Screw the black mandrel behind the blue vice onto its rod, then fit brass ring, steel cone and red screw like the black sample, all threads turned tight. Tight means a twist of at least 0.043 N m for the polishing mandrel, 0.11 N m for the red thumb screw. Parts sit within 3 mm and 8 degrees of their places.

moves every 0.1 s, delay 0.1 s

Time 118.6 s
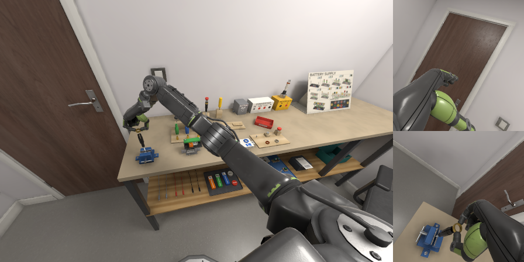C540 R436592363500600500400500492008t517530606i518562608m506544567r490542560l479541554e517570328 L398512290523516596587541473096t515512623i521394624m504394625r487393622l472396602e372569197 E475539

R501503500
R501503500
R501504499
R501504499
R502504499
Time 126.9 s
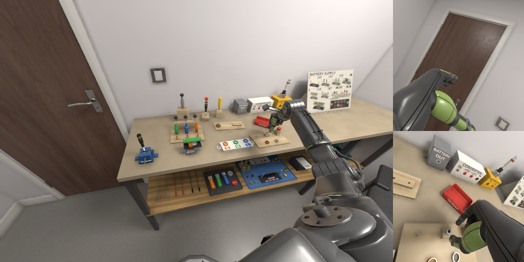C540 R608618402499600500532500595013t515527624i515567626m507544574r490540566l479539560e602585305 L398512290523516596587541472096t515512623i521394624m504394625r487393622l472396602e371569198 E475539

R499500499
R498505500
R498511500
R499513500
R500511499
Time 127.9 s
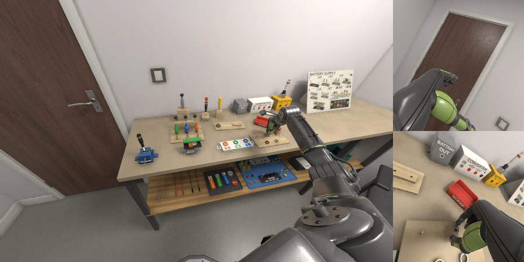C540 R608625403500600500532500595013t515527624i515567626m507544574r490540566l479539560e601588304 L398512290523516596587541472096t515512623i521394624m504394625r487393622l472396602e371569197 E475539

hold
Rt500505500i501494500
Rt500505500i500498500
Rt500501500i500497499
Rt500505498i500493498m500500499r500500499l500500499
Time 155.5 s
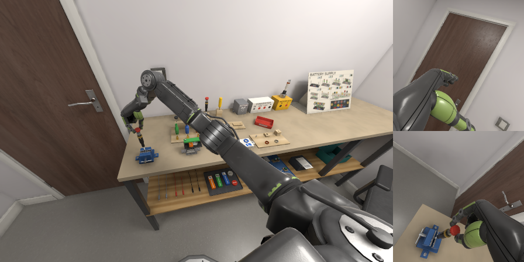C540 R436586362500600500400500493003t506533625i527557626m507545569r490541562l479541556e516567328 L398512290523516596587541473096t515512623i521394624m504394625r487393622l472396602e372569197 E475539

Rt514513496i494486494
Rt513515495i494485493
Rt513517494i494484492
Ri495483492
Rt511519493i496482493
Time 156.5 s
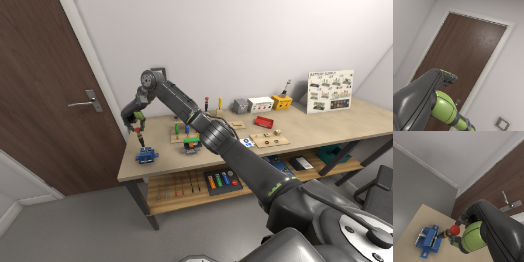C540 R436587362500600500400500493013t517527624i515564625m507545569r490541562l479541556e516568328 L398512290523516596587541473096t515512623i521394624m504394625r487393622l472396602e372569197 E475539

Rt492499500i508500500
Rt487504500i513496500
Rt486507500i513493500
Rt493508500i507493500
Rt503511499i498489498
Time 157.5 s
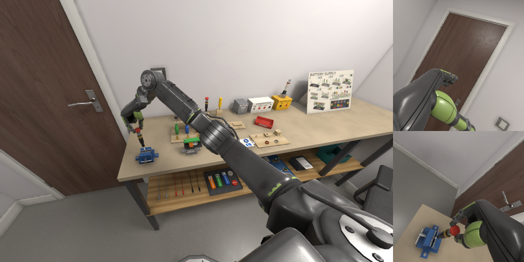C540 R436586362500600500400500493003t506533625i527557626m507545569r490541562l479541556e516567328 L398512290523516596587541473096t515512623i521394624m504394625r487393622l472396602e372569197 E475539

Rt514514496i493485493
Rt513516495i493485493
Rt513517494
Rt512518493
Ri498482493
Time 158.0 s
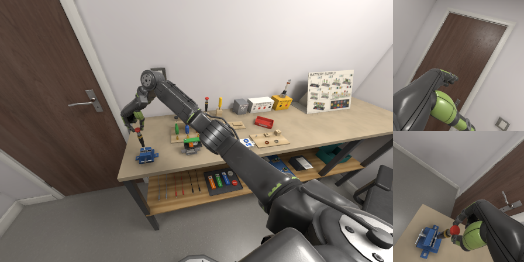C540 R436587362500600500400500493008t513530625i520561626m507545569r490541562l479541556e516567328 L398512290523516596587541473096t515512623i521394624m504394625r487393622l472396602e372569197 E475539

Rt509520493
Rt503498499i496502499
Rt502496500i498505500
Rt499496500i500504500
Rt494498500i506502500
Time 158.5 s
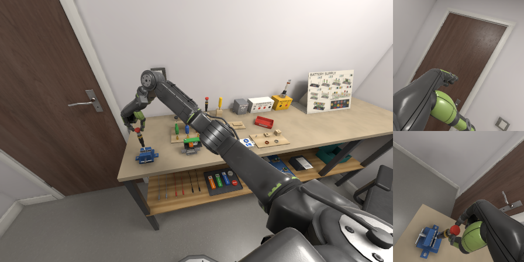C540 R436587362500600500400500493014t517526624i515565626m507545569r490541562l479541556e516568328 L398512290523516596587541473096t515512623i521394624m504394625r487393622l472396602e372569197 E475539

Rt488502500i511498500
Rt486506500i514494500
Rt490508500i510493500
Rt499510499i502491498
Rt508514498i493486496
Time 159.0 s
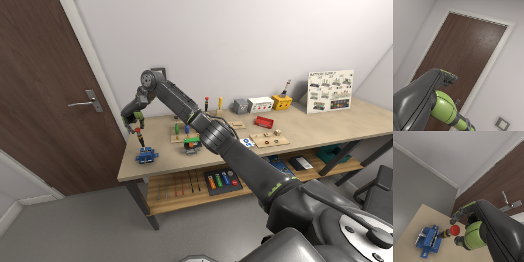C540 R436587362500600500400500493003t502533624i531558626m507545569r490541562l479541556e516567328 L398512290523516596587541473096t515512623i521394624m504394625r487393622l472396602e372569197 E475539

Rt513516497i491483494
Rt515510498i493487495
Ri493487495
Rt514511497i492487494
Rt514513496
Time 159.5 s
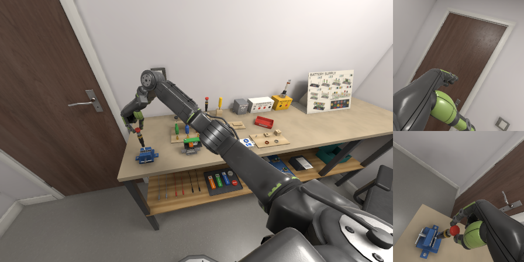C540 R436586362500600500400500493005t507532625i525558626m507545569r490541562l479541556e516567328 L398512290523516596587541473096t515512623i521394624m504394625r487393622l472396602e372569197 E475539

Rt513516495
Rt513517494i496484493
Rt512518493
Rt511519493i497482492
Ri498481493
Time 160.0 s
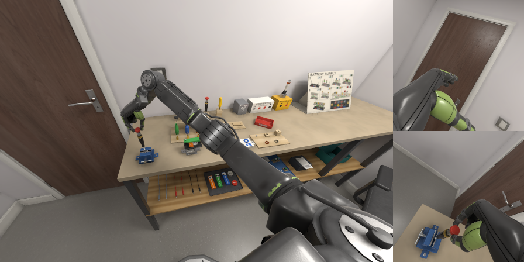C540 R436587362500600500400500493008t514530625i520561626m507545569r490541562l479541556e516567328 L398512290523516596587541472096t515512623i521394624m504394625r487393622l472396602e372569197 E475539

Rt503499500i496501500
Rt502497500i497504500
Rt501496499i499504499
Rt497497499i503503499
Rt490500500i509500500
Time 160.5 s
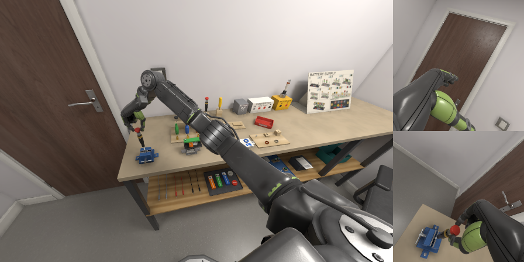C540 R436587362500600500400500493015t517526624i516565625m507545569r490541562l479541556e516568328 L398512290523516596587541473096t515512623i521394624m504394625r487393622l472396602e372569197 E475539

Rt485504500i513496500
R501499499t487507500i513493500
Rt495509500i505492499
Rt505513499i497488497
Rt512516498i491483495
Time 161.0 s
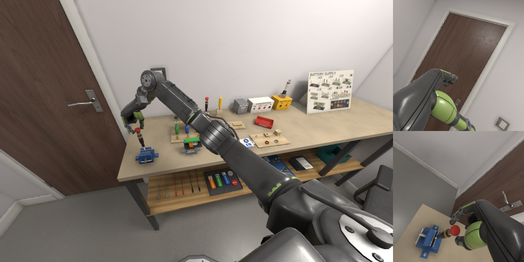C540 R436587362500600500400500493001t503535624i529556625m507545569r490541562l479541556e516568328 L398512290523516596587541473096t515512623i521394624m504394625r487393622l472396602e372569197 E475539

Rt515511499
Rt515510498i493487495
Rt514511497i493487494
Rt514513496
Rt514515495i494486493
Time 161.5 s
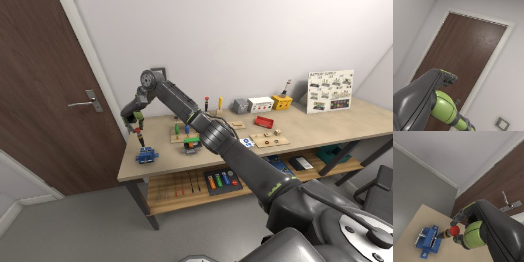C540 R436587362500600500400500493005t507532625i525557626m507545569r490541562l479541556e516567328 L398512290523516596587541473096t515512623i521394624m504394625r487393622l472396602e372569197 E475539

Rt513517494i494485493
Rt513518494
Rt512519493i496483493
Ri498482493
Rt504500500i496501500
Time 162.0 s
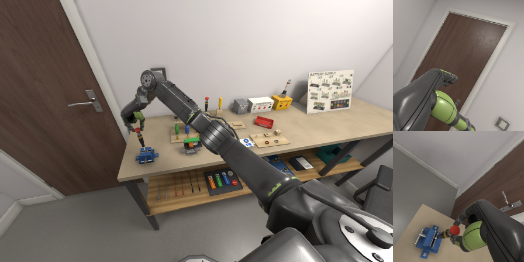C540 R436587362500600500400500493009t515529625i517561626m507545569r490541562l479541556e516568328 L398512290523516596587541473096t515512623i521394624m504394625r487393622l472396602e372569197 E475539

Rt503498500i498503500
Rt501496499i499505499
Rt499497499i502503499
Rt493499500i507501500
Rt487503500i512497500
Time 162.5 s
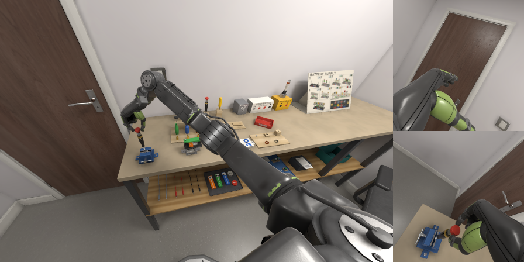C540 R436587362500600500400500493015t515525624i518566625m507545569r490541562l479541556e516568328 L398512290523516596587541473096t515512623i521394624m504394625r487393622l472396602e372569197 E475539

Rt486507500i513494500
Rt491508500i508493500
Rt501511500i500490499
Rt510515498i493485496
Rt513516497i491483494
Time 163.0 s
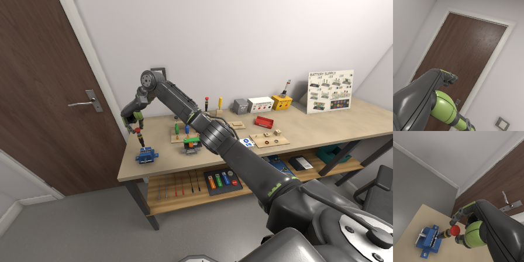C540 R436587362500600500400500493000t503535625i529556625m507545569r490541562l479541556e516568328 L398512290523516596587541473096t515512623i521394624m504394625r487393622l472396602e372569197 E475539

Rt515510498i493487495
hold
Rt515512497i494486494
Rt514514495i494486493
Rt514516494
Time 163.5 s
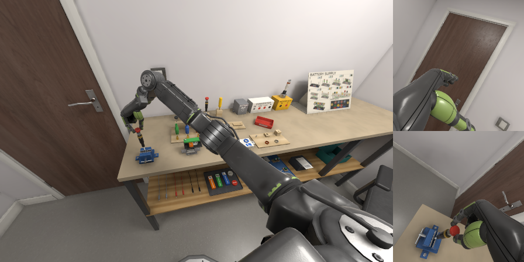C540 R436587362500600500400500493005t508532625i525558626m507545569r490541562l479541556e516567328 L398512290523516596587541472096t515512623i521394624m504394625r487393622l472396602e372569197 E475539

Ri494484493
Rt513518494
Rt511519493
hold
Rt502500499i498501500
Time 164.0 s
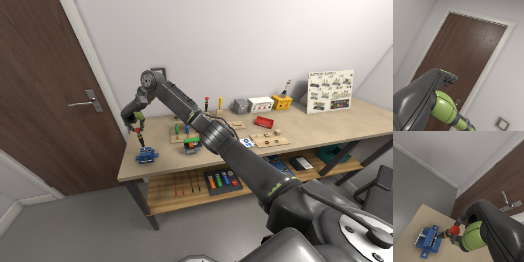C540 R436587362500600500400500493009t516529625i517561626m507545569r490541562l479541556e516568328 L398512290523516596587541473096t515512623i521394624m504394625r487393622l472396602e372569197 E475539

Rt502496500i498505500
Rt501496500i499505500
Rt496498500i505503500
Rt489501500i511499500
Rt485506500i513495500
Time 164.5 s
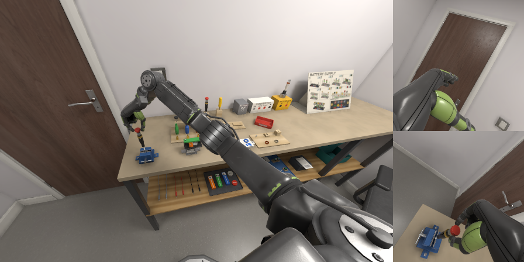C540 R436587362500600500400500493015t512525625i521566626m507545569r490541562l479541556e516568328 L398512290523516596587541473096t515512623i521394624m504394625r487393622l472396602e372569197 E475539

Rt488507499i511493499
Rt497509499i503491498
Rt507513499i496487497
Rt513516498i491483495
Rt515511499i493487496
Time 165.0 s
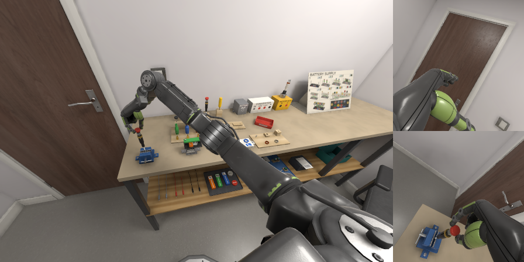C540 R436587362500600500400500493000t504535624i529555625m507545569r490541562l479541556e516567328 L398512290523516596587541473096t515512623i521394624m504394625r487393622l472396602e372569197 E475539

Rt514511498i493487495
Rt514512497i493487494
Rt514513496i493486493
Rt514515495i494485493
Rt514517494i495484493
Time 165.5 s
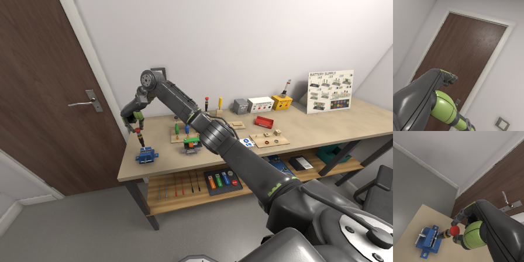C540 R436587362500600500400500493006t508531625i524558626m507545569r490541562l479541556e516567328 L398512290523516596587541473096t515512623i521394624m504394625r487393622l472396602e372569197 E475539

Ri495484493
Rt512519493i496483493
hold
Rt504500499i497501499
Rt503497499i498503499
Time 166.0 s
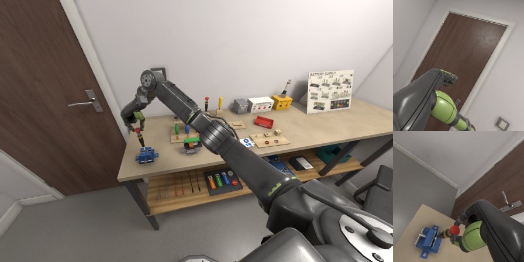C540 R436587362500600500400500493010t516529625i517561626m507545569r490541562l479541556e516567328 L398512290523516596587541472096t515512623i521394624m504394625r487393622l472396602e372569197 E475539

Rt502496500i498505500
Rt498497500i502503500
Rt491500500i507501500
Rt486504500i513496500
Rt486507500i513493500
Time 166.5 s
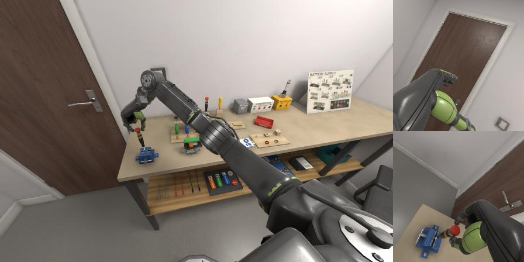C540 R436587362500600500400500493014t509526624i523565626m507545569r490541562l479541556e516568328 L398512290523516596587541473096t515512623i521394624m504394625r487393622l472396602e372569197 E475539

Rt493508500i507492500
Rt503512499i498489498
Rt512515498i492484495
Rt513516497i491483494
Rt515510498i493487495
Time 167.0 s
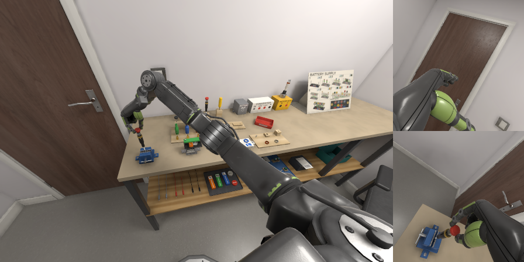C540 R436587362500600500400500493000t504535625i528555626m507545569r490541562l479541556e516568328 L398512290523516596587541473096t515512623i521394624m504394625r487393622l472396602e372569197 E475539

Ri493487494
Rt515512496i493487493
Rt514514495i493486493
Ri493485493
R502499499t513517494
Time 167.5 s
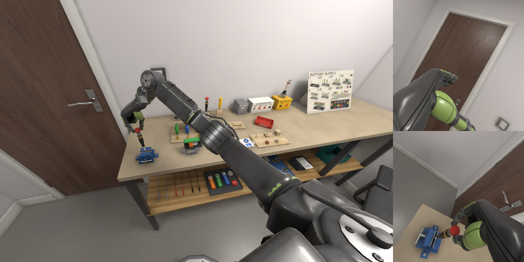C540 R436587362500600500400500492006t509531625i523559626m507545569r490541562l479541556e516568328 L398512290523516596587541472096t515512623i521394624m504394625r487393622l472396602e372569197 E475539

Ri496483493
Rt511520493i498482493
hold
Rt503499499i497502499
Rt501496499i498505499
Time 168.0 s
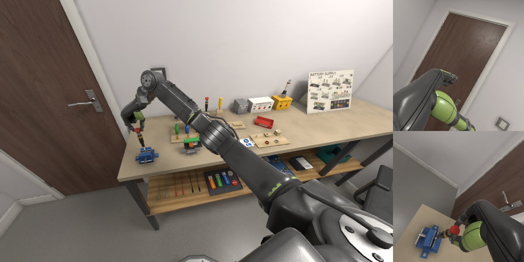C540 R436587362500600500400500493010t517529625i516562626m507545569r490541562l479541556e516568328 L398512290523516596587541472096t515512623i521394624m504394625r487393622l472396602e372569197 E475539

Rt499496500i500504500
Rt494498500i506502500
Rt488502500i512498500
Rt486506500i514495500
Rt490508500i510493500
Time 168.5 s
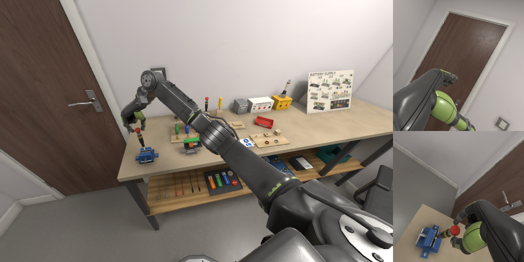C540 R436587362500600500400500493012t506528624i527563626m507545569r490541562l479541556e516568328 L398512290523516596587541473096t515512623i521394624m504394625r487393622l472396602e372569197 E475539

Rt499510500i502491499
Rt508514498i494486496
Rt513516497i491483494
Rt514510498i492487495
Rt514510498
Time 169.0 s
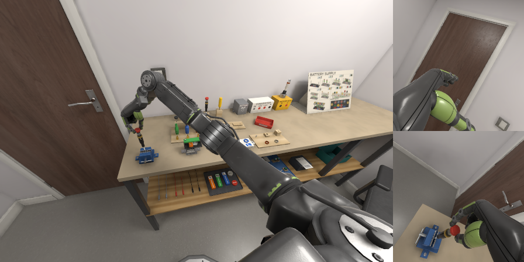C540 R436587362500600500400500493000t505535625i529556625m507545569r490541562l479541556e516568328 L398512290523516596587541473096t515512623i521394624m504394625r487393622l472396602e372569197 E475539

Rt514511497i492487494
Rt514514496
Rt514516495i494485493
Rt513517494
Rt512518493i496483493
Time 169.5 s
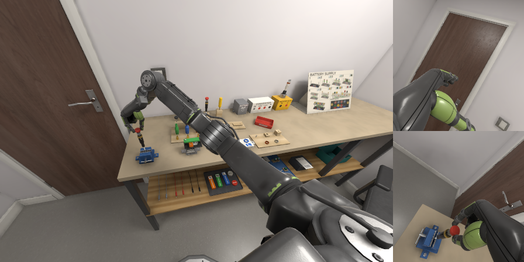C540 R436587362500600500400500492008t511530625i522560626m507545569r490541562l479541556e516568328 L398512290523516596587541472096t515512623i521394624m504394625r487393622l472396602e372569197 E475539

Rt511520493i497482493
hold
Rt503500499i497501499
Rt501497499i499504499
Rt500496499i500504499
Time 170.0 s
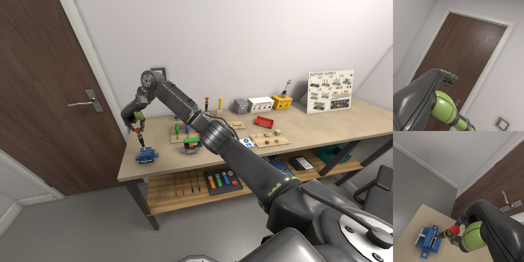C540 R436587362500600500400500493012t517527624i515563626m507545569r490541562l479541556e516568328 L398512290523516596587541473096t515512623i521394624m504394625r487393622l472396602e372569197 E475539

Rt497498500i504503500
Rt490500500i509500500
Rt486505500i513496500
Rt487507500i512493500
Rt495509500i505492500
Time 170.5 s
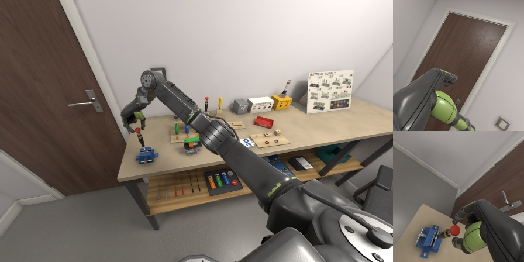C540 R436587362500600500400500493010t503529624i529562625m507545569r490541562l479541556e516568328 L398512290523516596587541473096t515512623i521394624m504394625r487393622l472396602e372569197 E475539

Rt505512499i497488498
Rt512516498i491483495
Rt515511498i492486495
hold
Ri494487494
